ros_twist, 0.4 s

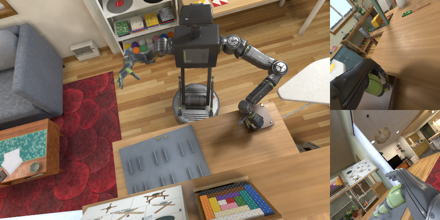R 317 -399 1210, 79 61 -8, 60 -73 32, 96, tips 15 -12 123, 21 106 124, 4 106 125, -13 107 122, -28 104 102. L 487 383 912, 0 0 -100, -46 -89 0, 5, tips 16 -33 123, 16 -61 125, 6 -44 74, -10 -40 66, -21 -39 59. Base. Camera 940 12 2226, -39 -16 -91, -8 99 -14

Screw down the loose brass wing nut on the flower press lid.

right_twist: {linear: {x: -0.003, y: 0.003, z: 0.002}, angular: {x: 0.00, y: 0.00, z: 0.00}}
right_gripper: {position: 0.096}
right_thumb: {thumb_x: 0.000, thumb_y: 0.000, thumb_z: 0.000}
right_index: {index_x: 0.000, index_y: 0.000, index_z: 0.000}
right_middle: {middle_x: 0.000, middle_y: 0.000, middle_z: 0.000}
right_ring: {ring_x: 0.000, ring_y: 0.000, ring_z: 0.000}
right_little: {little_x: 0.000, little_y: 0.000, little_z: 0.000}
left_twist: {linear: {x: -0.006, y: 0.000, z: -0.001}, angular: {x: 0.01, y: -0.01, z: -2.01}}
left_gripper: {position: 0.000}
left_thumb: {thumb_x: 0.005, thumb_y: -0.054, thumb_z: -0.021}
left_index: {index_x: 0.011, index_y: 0.054, index_z: -0.024}
left_middle: {middle_x: 0.002, middle_y: 0.000, middle_z: -0.011}
left_ring: {ring_x: 0.000, ring_y: 0.000, ring_z: -0.010}
left_little: {little_x: 0.002, little_y: 0.001, little_z: -0.007}
cmd_vel: {linear: {x: 0.000, y: 0.000}, angular: {z: 0.000}}
